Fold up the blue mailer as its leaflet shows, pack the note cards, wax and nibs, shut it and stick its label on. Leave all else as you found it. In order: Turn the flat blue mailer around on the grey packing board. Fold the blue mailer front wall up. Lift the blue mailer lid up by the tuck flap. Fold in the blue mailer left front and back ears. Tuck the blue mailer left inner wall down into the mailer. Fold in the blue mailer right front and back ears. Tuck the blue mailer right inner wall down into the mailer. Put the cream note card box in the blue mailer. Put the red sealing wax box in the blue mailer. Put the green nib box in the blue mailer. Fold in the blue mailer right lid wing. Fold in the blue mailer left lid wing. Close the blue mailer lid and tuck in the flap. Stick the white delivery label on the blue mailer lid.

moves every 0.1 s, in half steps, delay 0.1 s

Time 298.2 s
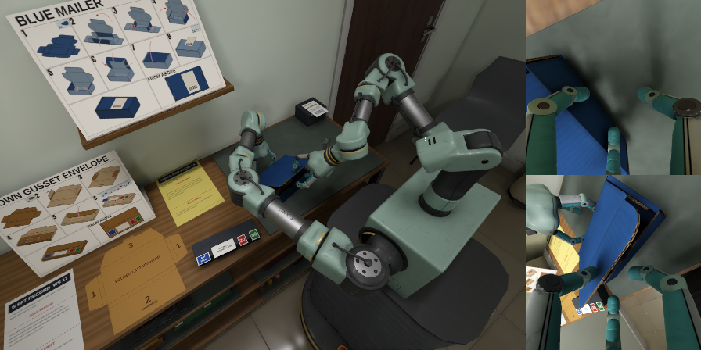C550 R523675393445581522557556440048t500468647i527516646m472516647e590608437 L485702427503600497431505572074t500545646i539478646m460478646e479645359

L503498498500500500500
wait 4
R501498494 L502496496
hold
hold
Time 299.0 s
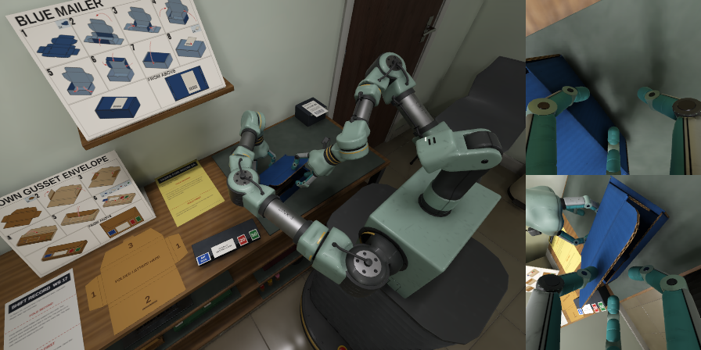C550 R523675393445580522557556440048t500468647i527516646m473516647e590607437 L485702427504600496431505572074t500545646i539478646m461478646e479645359

L502498496
R502498499 Lm501498500
hold
R503504498499500498500t500504500i497498500m503498500
R511524488490502492500t500505500i496498500m504497500 L505498497
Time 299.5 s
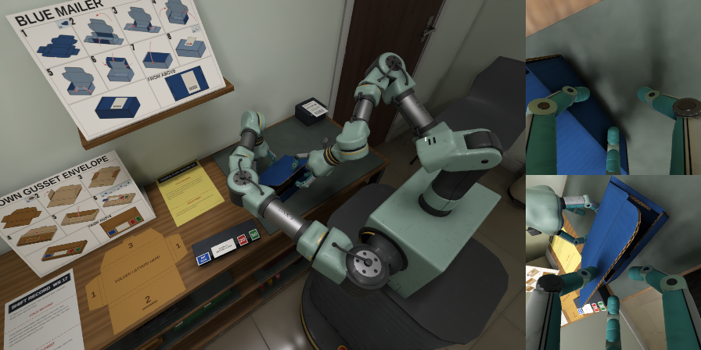C550 R523675393445580522557556440048t500468647i527516646m473516647e590607436 L485702427504600496431505572074t500545646i539478646m461478646e479645358

R518550477483502485500t500505500i496498500 L505498497500502500500
R522568472479504475500t500507498i491495497m509495497
R521576473480504472500t500512495i484491493m516491493
R518578479482502476500t500500501i501500501m499501501
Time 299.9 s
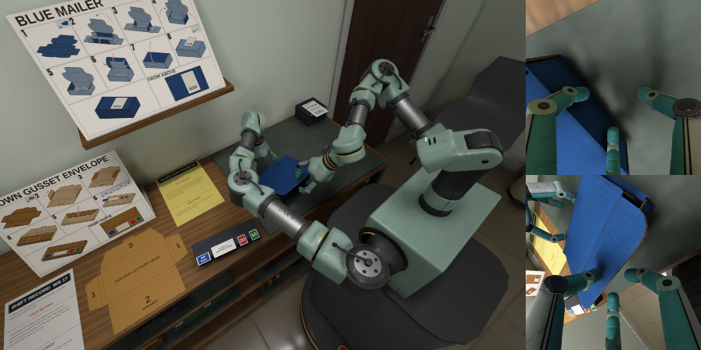C550 R526684389453587515561544434031t500475646i520512645m480511645e587613438 L485702427504600496431505572074t500545646i539478646m462477646e478645358

R514576484483502480500
R507564493487500487500t500493503 L503496498
R502550499t500495501
R498538504 Lm499500500
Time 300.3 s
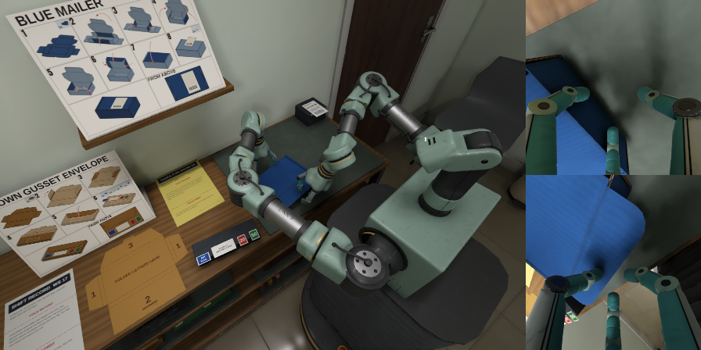C550 R528697387464593507565530430035t500474647i522513647m478513647e583624440 L485702427504600496431505573074t500545646i539478646m462477647e479645358

R495534508501500502500 Lm499500500
R490530511505500504500e494518502
R488524515506500506500t500496502e496512500
R485522517506500506500e497508499
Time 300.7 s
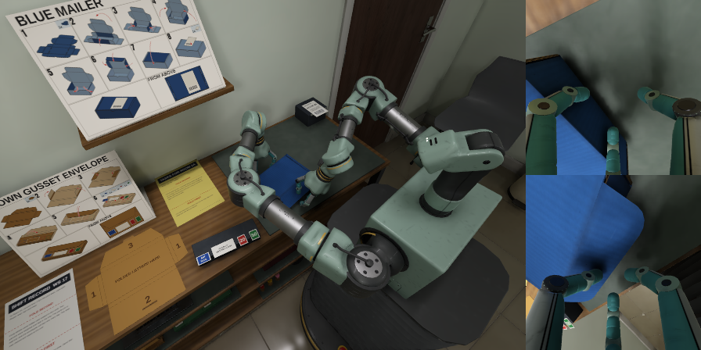C550 R527701388462592509564533431036t500475645i523513647m477513647e582628441 L485702427504600496431505573074t500545646i539478646m461477646e479645358

R486524519504500502500t500494503e499514503
R488520515e499514503
Rt500490504e500516504
R495512508t500486506
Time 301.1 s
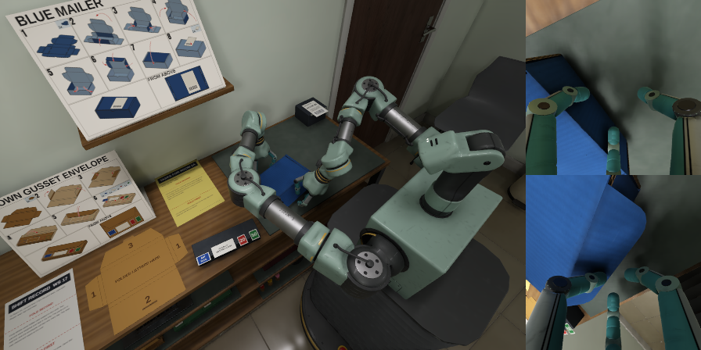C550 R525703390460591511564536432031t500482643i523513647m477513647e582628440 L485702427504600496431505573074t500545646i539478646m461478646e479645359

R499508506t500483506
R508494495493502493500t500481507
R516478485486502485500t500480507
R517444482478502481500t500480506
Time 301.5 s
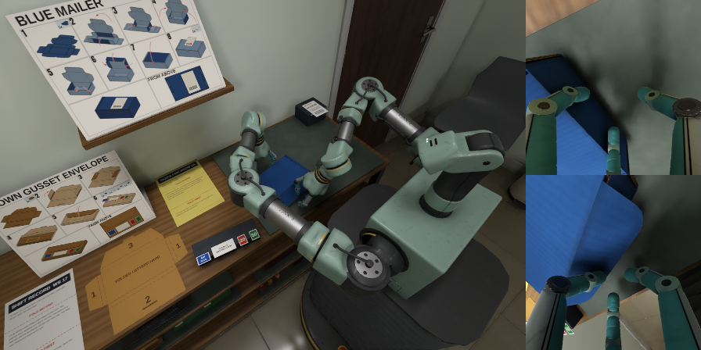C550 R526703389462592509564533431035t500477646i523513647m477513647e582628441 L485702427504600496431505573074t500545646i539478646m461479646e479645359

R515408486476500477500
R506382494473500477500t500491501 Lm500497500
R498374501472500475500t500498500
R498386501472500475500t500503499
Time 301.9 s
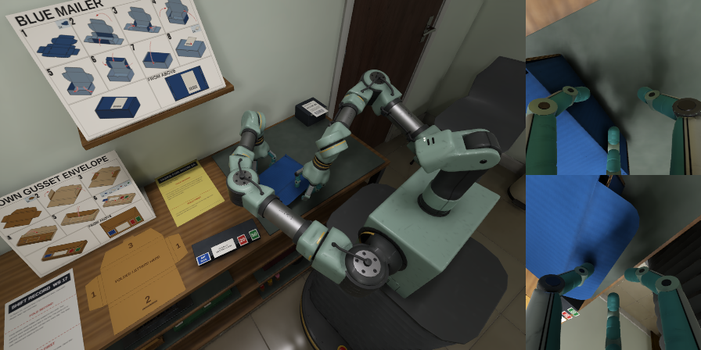C550 R528689387475597496567514427046t500461650i523513647m477513647e586623442 L485702427504600496431505573074t500545646i539478646m461478646e479645359

R504410495473498477500t500507498
R512458478477498479500t500510498
R516496469482500483500t500509498
R515516471488500489500
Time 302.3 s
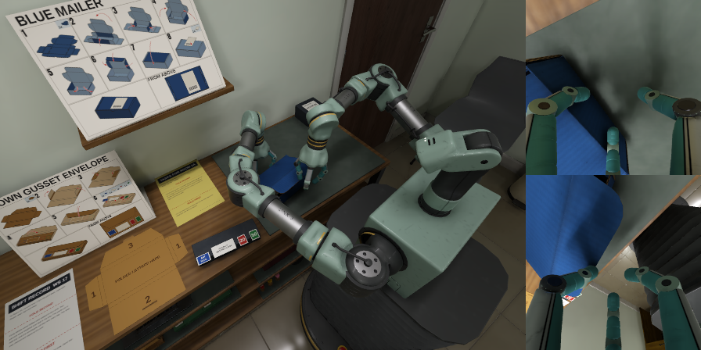C550 R529675385489598481568493427040t500469648i523513647m477513647e589618442 L485702427504600496431505573074t500545646i539478646m461477646e479645358

Rt500503499
hold
hold
R498490504t500505500i496498500m504498500
R492482510t500506500i495498500m505497500 L505498497
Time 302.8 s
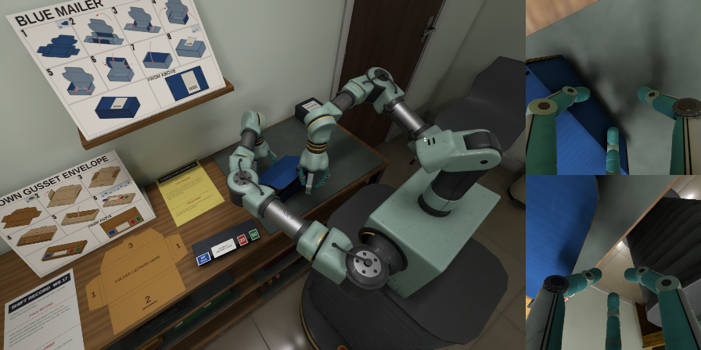C550 R530677382493597477568488428037t500473647i523513647m477513647e587621442 L485702427504600496431505573074t500545646i539478646m461477646e479645358

R488484515t500506500i495497500m505497500
R488492515t500506500i495497500m505497500
R486500516t500506500i495497500m505497500 Lm500500501
R486500516t500506500i495497500m505497500
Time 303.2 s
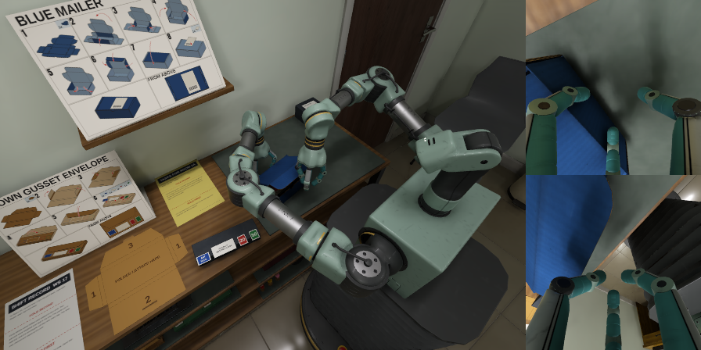C550 R528675384493597477568488428024t500481647i518510647m482510647e588620441 L486702427504600496431505573074t500545646i539478646m461477646e478645358

R485500517t500506500i495497500m505497500
R486504516t500506500i495497500m505497500
R486524516505500504500t500506500i495497500m505497500 Li501499501
R485544517510500508500t500504500i495497499m506497499
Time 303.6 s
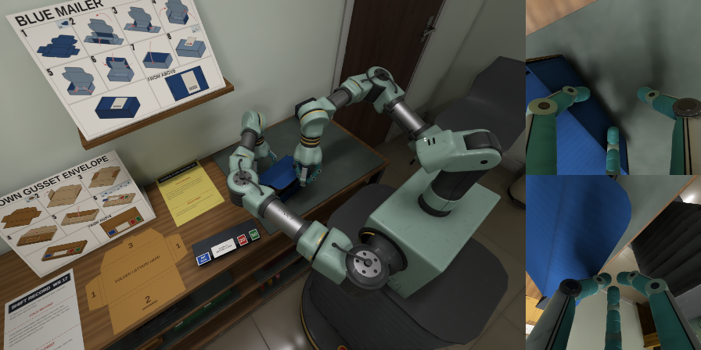C550 R525676387493597477568488428009t500490646i512507647m488507647e587620441 L486702427504600496431505573074t500545646i539478646m461477647e478645358

R483554518516500514500t500502501i495497499m506497499 Lm500500499
R482550521519502519500i494496499m506496499 Li500498500
R477544524524502523500t500499500i495496497m505496497 Li500497500m500498499
R475542528526502526500t500510494i482488488m518488487 L502498496
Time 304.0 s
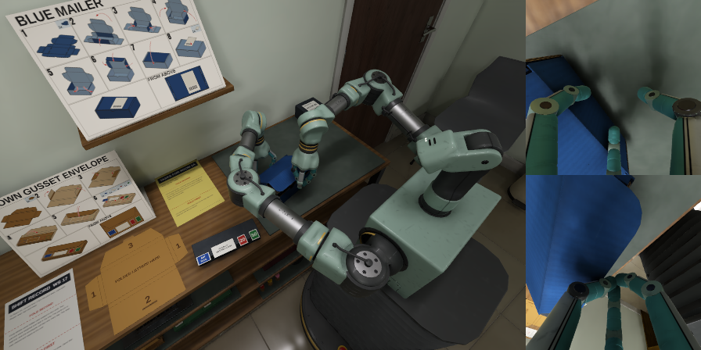C550 R523684390486598484568498427000t500497646i509506648m492506648e586623442 L485702427504600496432505573073t500545646i539479647m461479647e479645359

R472536530531500530500t500521485i470481474m531481473 Li500496500
R471530533535500532500t500525482i467480469m533479469 Lm499497500
R469522534539500535500t500518488i474484478m526484478 Li500496499m500497500
R468520535539500535500t500511493i482488486m518488486 Lm500496500
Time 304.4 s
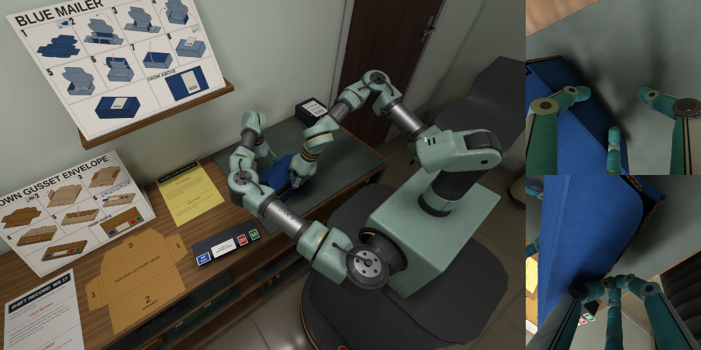C550 R518690396470595501566522429000t500498645i506506647m494506647e586623442 L485702427503600496432505573073t500545646i539479647m461479646e479645359

R469516534536500534500t500504497i490493493m510492493
R473510529531500530500t500498500i497497498m503497498 Li502495500m500496500
R483504518520500520500 Li502495500m500496500
Rt500500499i497498498 Li502495500
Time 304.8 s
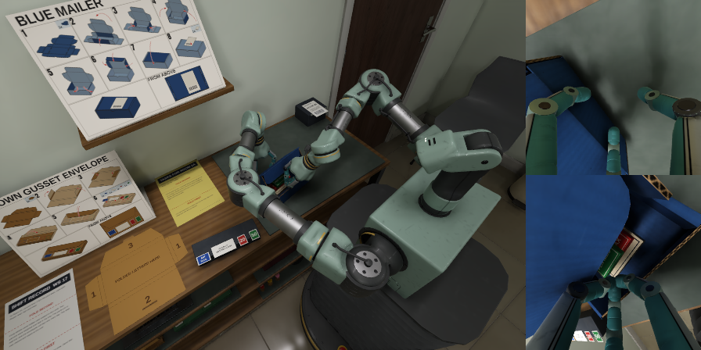C550 R512693402451584522559551437000t500496645i507506647m493506647e584621440 L485702427504600496432505573073t500545646i538478646m461478646e479645359

hold
Lm500496500
Lm500496501
Li502496501
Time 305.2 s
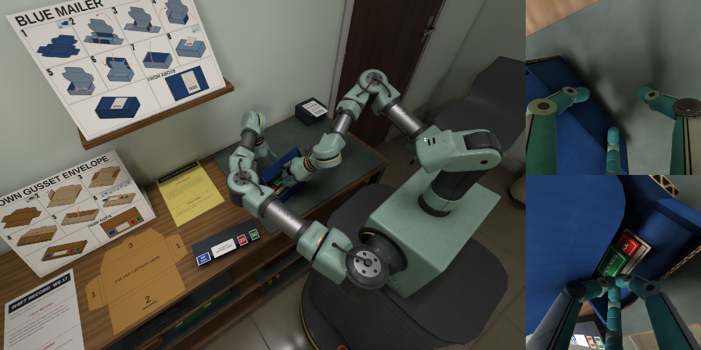C550 R510693403447581526556556440000t500495645i508506647m493506647e583621439 L485702427504600496431505573075t500545646i539476647m461477647e478645358

hold
Lm500497500
Li501497500m500498500
Li501498500
hold
R504498495495500496500t500500499m503498498
R521494477480500480500t500491502i504503500m496503500
R540486458461500465500t500475502i518511501m482511501 Li501498499m500498499
R551472446453500456500t500473501i526515500m473515500 Li501499499
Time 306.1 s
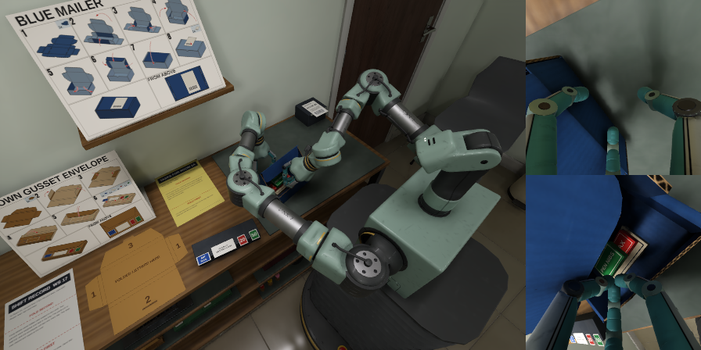C550 R512693402452585521559549437006t500490646i509507647m491507647e583621439 L485702427504600496431505573075t500545646i539476647m461477647e478645358

R551458446455500460500t500472500i523513500m477513500
R547446451465500468500t500479499i513507499m486507499e515486505 Lm500499500
R542440459474500478500t500485499e515480502 Li500499500
R529436479487500491500i502500500m498500500e521468499 Li499500500
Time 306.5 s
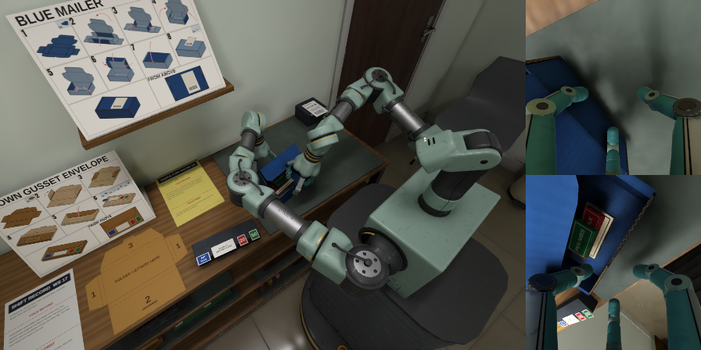C550 R521686392473596499567518428065t500457646i534521647m466521647e586621441 L485702427504600496431505573075t500545646i540476646m462477646e478645358

R515434498497500499500t500498500
R506424506t500501501i500499500 Lm499499500
R502416503t500503501m501499500 Li500501500
R503418501t500505501
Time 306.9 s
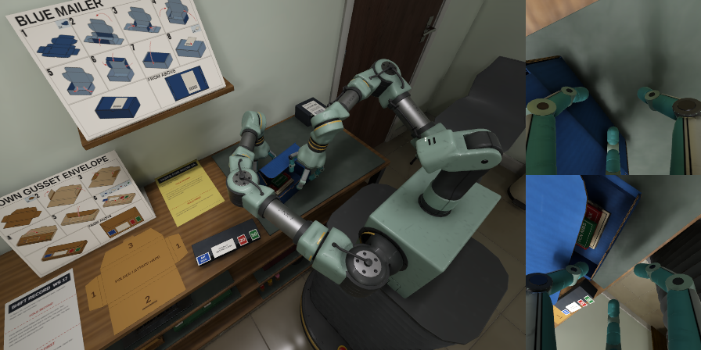C550 R524674391474596496567515428068t500454646i535520647m465521647e590614440 L485702427504600496431505573075t500545646i539476646m461477646e478645358

R502428499t500505501
R502454499t500504500
R503476498
hold
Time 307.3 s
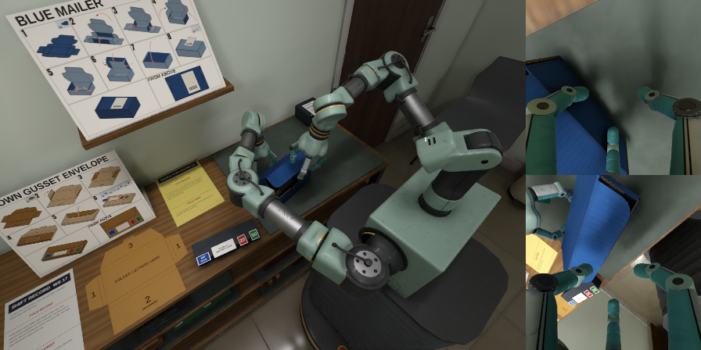C550 R524663391474597496567515428064t500460647i535520647m466520647e593607438 L485702427504600496431505573075t500545646i540477646m461477646e478645358

Rt500501500
hold
R498498501502500499500
R480500517505500492500 L505496497
R460502535510502482500 L507498496
R445506547513504475500 L506498494
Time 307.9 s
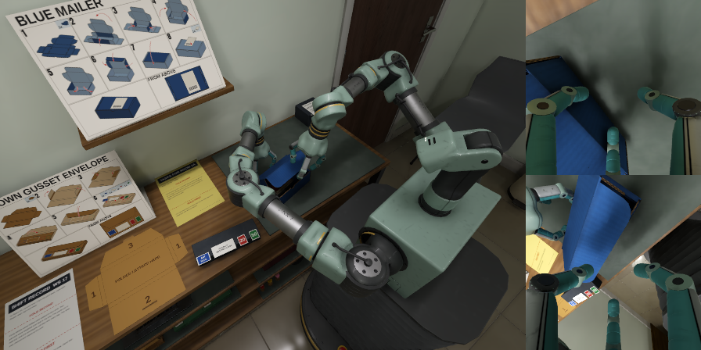C550 R523663392475597497567515428063t500461646i535520647m466520647e592606437 L486702427504600496431505573075t500545646i540477646m461477646e478645358

R443510548512504474500 L504498495
R454526539510504479500 Lm499500501
R468542528507502486500 Li499500500
R485552514508502495500
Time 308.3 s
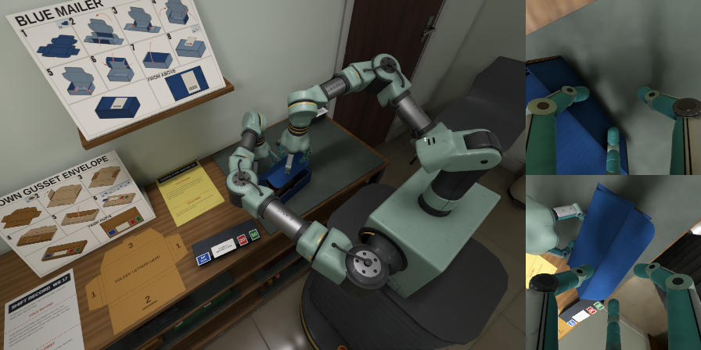C550 R513665401490599504568509427063t500461647i535520647m466520647e583605429 L486702426504600496431505573075t500545646i539477646m460477647e478645358

R498552504508500502500 Lm501500500
R503550501510500508500 Li499500501
R503550501508500509500m500499499
R500548504507500507500i499499500
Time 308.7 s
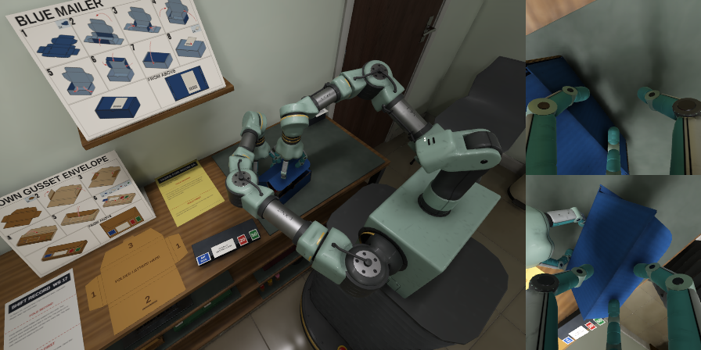C550 R511675402492599509568512427063t500461647i534520647m466521647e579609429 L486702426504600496432505573075t500545646i539478646m460478647e478645358

R498544504506500506500
R498530504m501497500 Lm501499499
R499516503i500497500m501496500 Li500499499m501498499
R499516503504502507500i500496499m501495500 Li500498499
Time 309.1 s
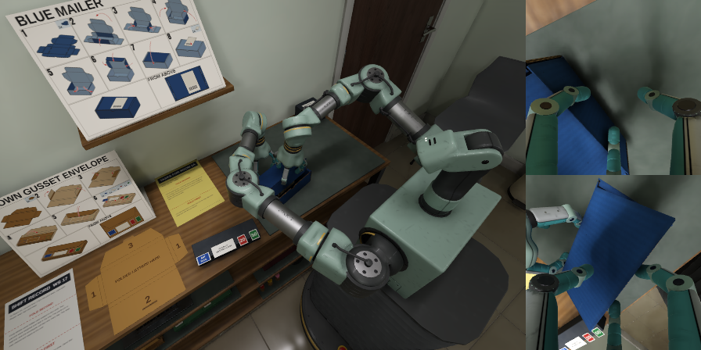C550 R511683403489599512567517428065t500461647i534522647m466523646e578613431 L486702426504600496431505573073t500545646i539479647m461479647e478645358

R501522502509502511500i500495499m501494500
R503530498518500517500i500494499
R507530496523500521500m501492500 Li501497500m500496500
R509528492525500524500i500494500 Li501497500
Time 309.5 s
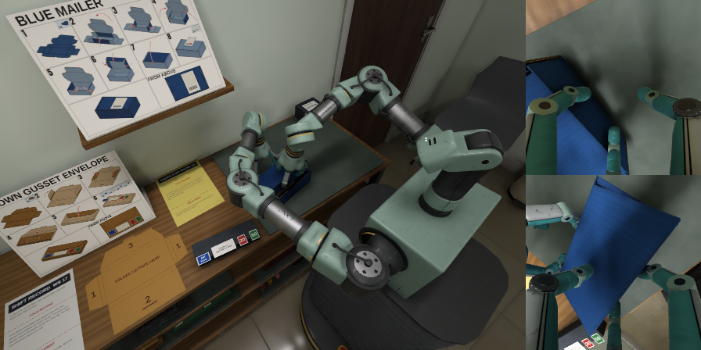C550 R512686403484597517566523428064t500461647i534521646m466522647e578614431 L486702426504600496431505573073t500545646i538479646m461479646e478645358

R511526488524500523500 Li501497500
R511518488512500511500m501496499
R509512492496500498500i499498501 Li501497501m500497501
R506504494479500482500i499499501m501498500 Lm499497501
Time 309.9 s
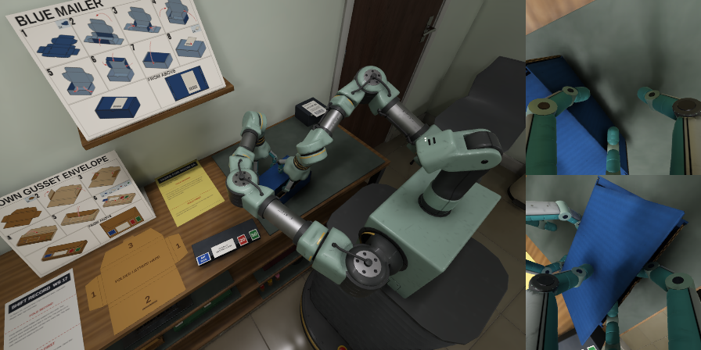C550 R513691401472592529562540433061t500460647i534517646m466517646e576613430 L486702426504600496431505573074t500545646i539478646m462478646e478645358

R507504496468500473500i499500501
R505504497464500466500m501498500
R503508498461500465500t500503500m501498500 Lm500499500
R502508499465500468500i499499499
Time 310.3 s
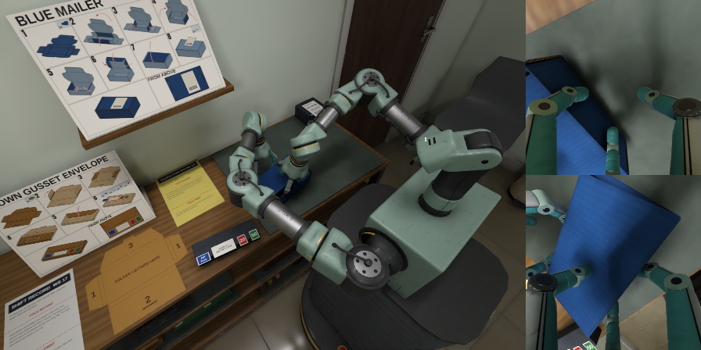C550 R514692400485598515567521428064t500459647i534519647m466519647e577617432 L486702426504600496431505573075t500545646i539476647m461476647e478645358

R500510500468500473500t500505500
R500508500477500479500m501495499 Li500499499
R502508499484500486500t500505499i495496498m505495498
R503504498492500491500t500501500i500501500m500501500 Li500500499m500500499
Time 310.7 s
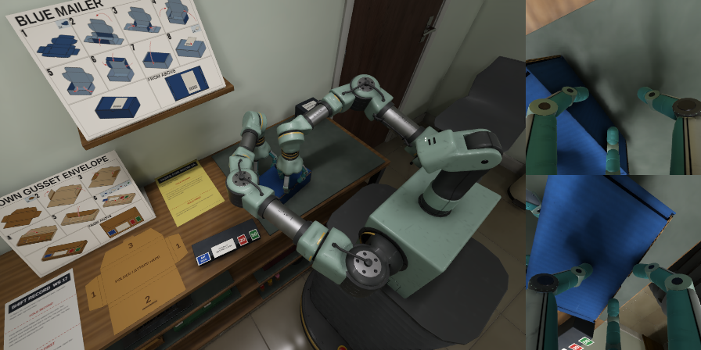C550 R514694400502600497568497427061t500460647i534519647m467518647e575622433 L486702426504600496432505573075t500545646i539476647m461476647e478645358

Rm498503500 L501492497i500501500
R505492497 L492476503m500501499
R505478497 L481458503m499501500
R503454498 L464438488506500494500
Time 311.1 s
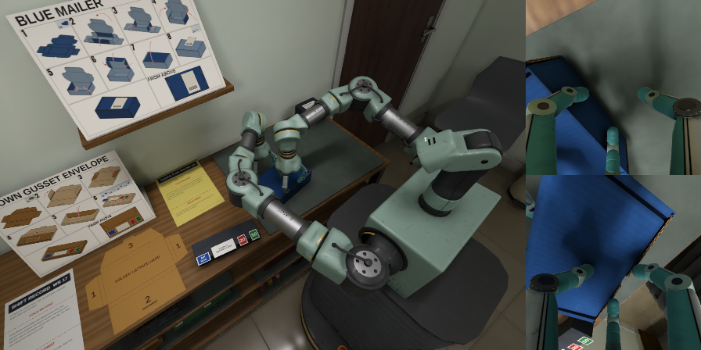C550 R514694400505600494568492427061t500461647i533519647m467519646e574623433 L486701426504600496431505573075t500545646i539477646m461477646e478644358

R503432501 L453426464510500489500
R502426499 L439422437515498486500
R502432496 L432426423516500485500
R502456496 L430440412513500487500
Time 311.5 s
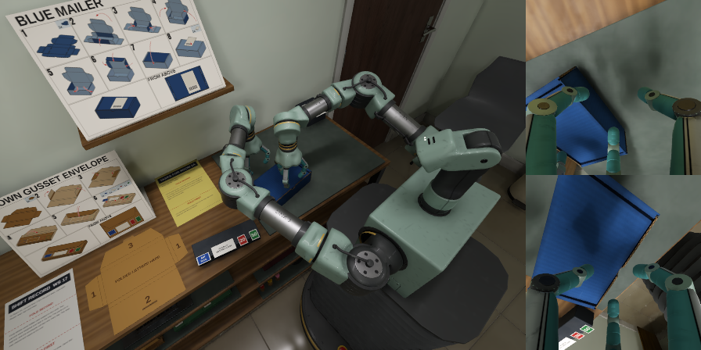C550 R514684400506600493568491427062t500461647i533519647m466520646e575617431 L478690422509600501432505573075t500545646i539477646m461478646e473638351

L437454412510500489500
R503494501 L460472438
L482486469
hold
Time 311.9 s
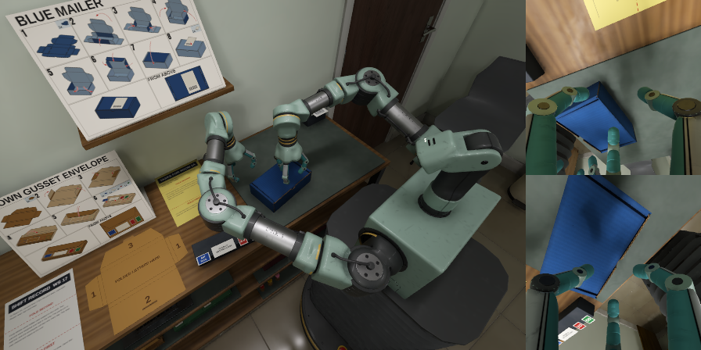C550 R514679399506600493568491427062t500461647i533519647m466520646e576614430 L466681407516598508432505573075t500545646i539477646m460478646e465636333

L504498500500500500500
hold
hold
L518490450497488502500
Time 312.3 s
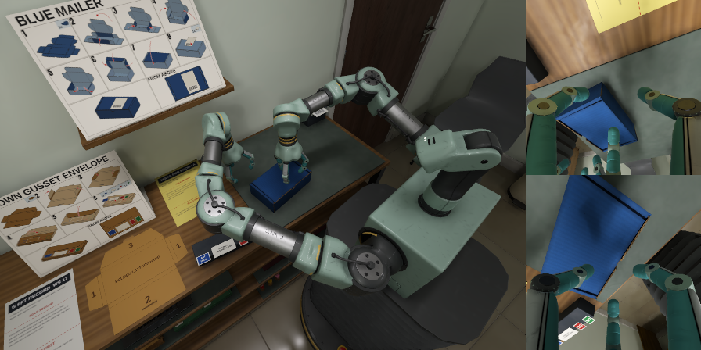C550 R514679400506600493568491427062t500461647i533519647m466520646e576614430 L466681407516598508432505573075t500545646i539477646m460478646e464635333

L534482405492476505500
L547474366491466508500
L552474358491466508500e474502393
L552474358491466508500e481504396
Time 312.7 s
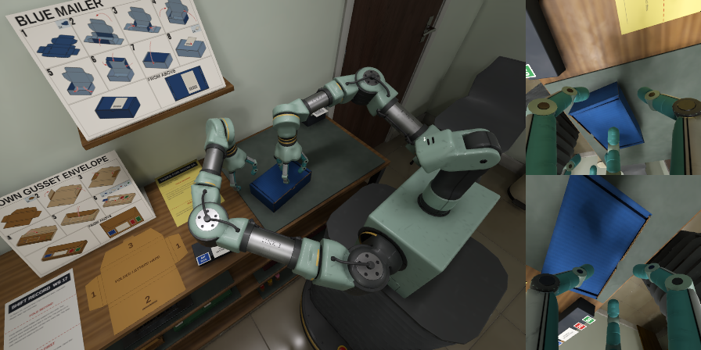C550 R514679400506600493568491427062t500461647i533519647m466520646e576614430 L470679394513599507424505565075t500545646i539477646m460478646e461635321

L551474361489466509500
L549474362489466509500
L551476361491464508500
L550476359491464508500
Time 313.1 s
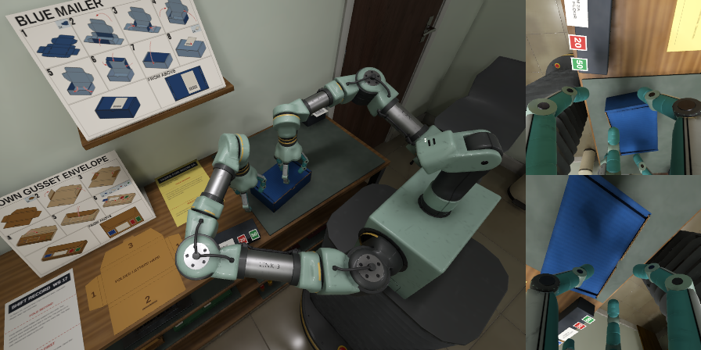C550 R514679399506600493568491427062t500461647i533519647m466520646e576614430 L478675369506600504412503547075t500545646i539477646m460478646e458635302

L548476367494466509500
L535482406494478506500
L520490454
hold
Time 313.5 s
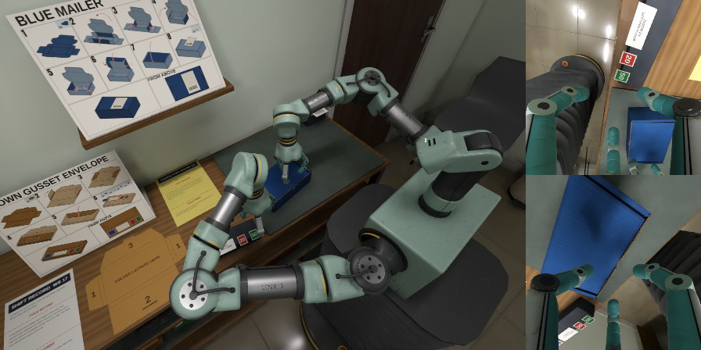C550 R514679399506600493568491427062t500461647i533519647m466520646e576614430 L486671346500600501404499529075t500545646i539477646m460478646e459634286

hold
hold
hold
hold
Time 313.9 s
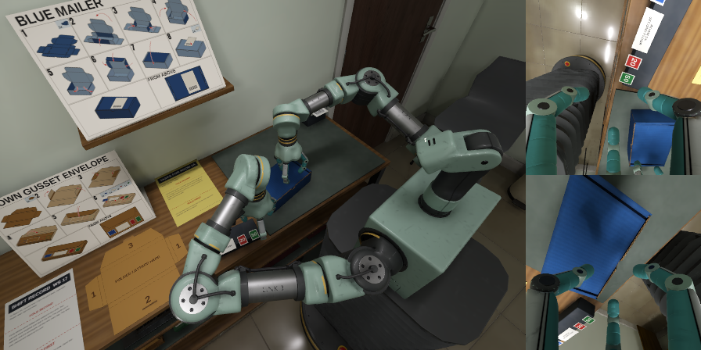C550 R514679400506600493568491427062t500461647i533519647m466520646e576614430 L487671345500600500404500528075t500545646i539477646m460478646e459634285

B498503496
B495512484
B491526466
B488539448
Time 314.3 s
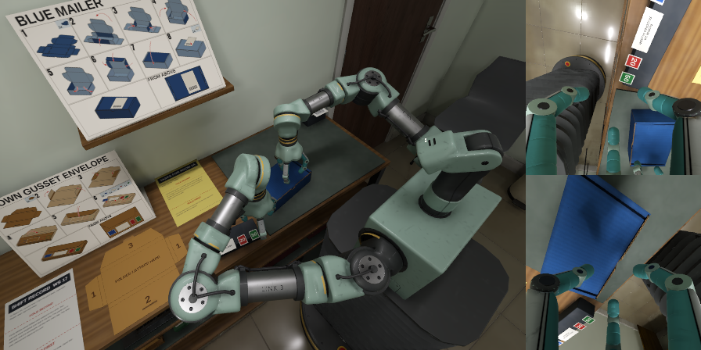C550 R515679400506600493567491426062t500461647i533519647m466520646e577614429 L487671346500600500404500529075t500545646i539477646m460478646e458634285

B485549436
B483554429
B483555428
B484551433
